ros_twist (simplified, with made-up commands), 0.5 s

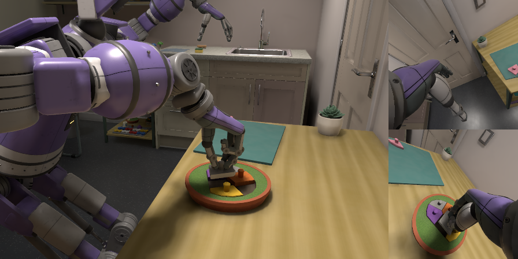R 455 -207 78, 1 -1 -100, 90 43 0, 7, tips 15 34 124, 23 57 125, 6 57 126, -10 41 62. L 426 499 278, 0 0 -100, -100 0 0, 96, tips 15 12 123, 21 -106 124, 4 -106 125, -13 -107 122. Base. Camera 441 -824 381, -7 93 -35, 100 7 1

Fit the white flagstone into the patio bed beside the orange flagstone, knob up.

right_twist: {linear: {x: 0.001, y: 0.000, z: -0.039}, angular: {x: -0.01, y: -0.01, z: 0.01}}
right_gripper: {position: 0.000}
right_thumb: {thumb_x: 0.000, thumb_y: 0.000, thumb_z: 0.000}
right_index: {index_x: 0.000, index_y: 0.000, index_z: 0.000}
right_middle: {middle_x: 0.000, middle_y: 0.000, middle_z: 0.000}
right_ring: {ring_x: 0.000, ring_y: 0.000, ring_z: 0.000}
left_twist: {linear: {x: 0.000, y: 0.000, z: 0.000}, angular: {x: 0.00, y: 0.00, z: 0.00}}
left_gripper: {position: 0.096}
left_thumb: {thumb_x: 0.000, thumb_y: 0.000, thumb_z: 0.000}
left_index: {index_x: 0.000, index_y: 0.000, index_z: 0.000}
left_middle: {middle_x: 0.000, middle_y: 0.000, middle_z: 0.000}
left_ring: {ring_x: 0.000, ring_y: 0.000, ring_z: 0.000}
cmd_vel: {linear: {x: 0.000, y: 0.000}, angular: {z: 0.000}}
